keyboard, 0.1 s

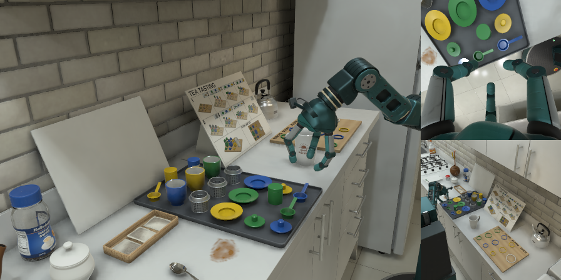R 232 382 888, -17 98 12, 98 16 7, 54, tips 0 -35 153, 30 17 153, -31 18 153. Base. Camera 539, -2 34 94, 100 5 0

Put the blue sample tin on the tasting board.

B 8 0 -1.0
